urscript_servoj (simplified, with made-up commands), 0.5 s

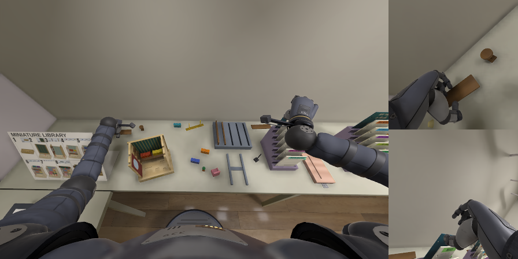R joints 40 76 -58 132 -13 -83 95, 527 -398 350, 61 -36 -71, 61 -36 71, 28, tips 15 17 124, 15 77 125, 7 43 75, -10 40 66, -21 39 59. L joints 28 28 -10 61 5 -54 10, 624 484 52, -7 30 -95, -97 -23 0, 20, tips 17 -22 106, 17 -70 108, 6 -44 67, -10 -42 60, -22 -40 54. Torso joints 799. Base. Head 0 52. Camera 126 0 723, 61 0 -79, 0 -100 0
right: servoj([0.6933, 1.3288, -1.0209, 2.3039, -0.2218, -1.4531, 1.6595])
right: rq_move(180)
right: set_thumb([0.015, 0.017, 0.124])
right: set_index([0.015, 0.077, 0.125])
right: set_middle([0.007, 0.043, 0.075])
right: set_ring([-0.010, 0.040, 0.066])
right: set_little([-0.021, 0.039, 0.059])
left: servoj([0.4943, 0.4881, -0.1754, 1.0607, 0.0951, -0.9429, 0.1726])
left: rq_move(201)
left: set_thumb([0.017, -0.022, 0.106])
left: set_index([0.017, -0.070, 0.108])
left: set_middle([0.006, -0.044, 0.067])
left: set_ring([-0.010, -0.042, 0.060])
left: set_little([-0.022, -0.040, 0.054])
set_torso([0.799])
set_base([0.000, 0.000, 0.0000])
set_head([0.0014, 0.9080])

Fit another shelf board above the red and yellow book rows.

right: servoj([0.6943, 1.3299, -1.0199, 2.3053, -0.2198, -1.4533, 1.6586])
right: set_middle([0.007, 0.044, 0.074])
left: servoj([0.4311, 0.5494, -0.1193, 1.5313, 0.1415, -1.3558, 0.2077])
left: rq_move(211)
left: set_thumb([0.017, -0.024, 0.106])
left: set_index([0.018, -0.066, 0.107])
left: set_middle([0.006, -0.044, 0.068])
left: set_ring([-0.011, -0.042, 0.059])
left: set_little([-0.022, -0.040, 0.055])
set_base([0.000, 0.000, -0.0001])
